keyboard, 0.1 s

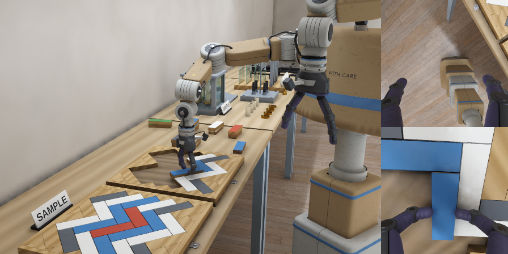R -18 603 1391, 0 100 0, 42 0 -91, 32, tips 0 -26 131, 0 23 131. L 284 308 956, 0 100 0, -57 0 82, 126, tips 0 75 146, 0 -74 147. Base. Camera 638, 0 30 96, 100 1 0

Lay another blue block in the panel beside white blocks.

R> d1 f2 s1 x15
